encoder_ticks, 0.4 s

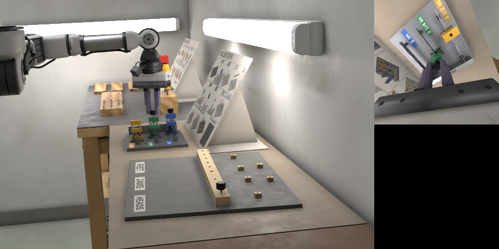R joints -93 95 88 99 84 92 106, 620 352 101, -1 -1 -100, -92 38 0, 17. Torso joints 620. Base. Camera 511 -1314 404, 12 97 -21, 99 -14 -5
995,3126,3045,3171,3006,3093,3255,17,620,0,0,2048

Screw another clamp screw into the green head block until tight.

998,3119,3039,3169,3012,3105,3620,16,620,0,0,2048
